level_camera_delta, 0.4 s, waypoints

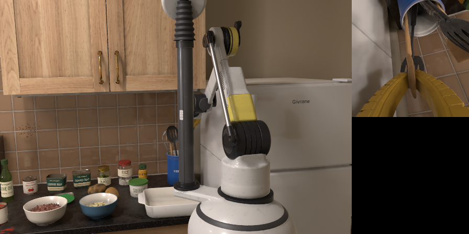R 65 317 1824, -8 58 81, -100 -2 -9, 3. Camera 625, 0 15 99, 100 2 0

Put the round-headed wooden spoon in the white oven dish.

R520408420523541528497
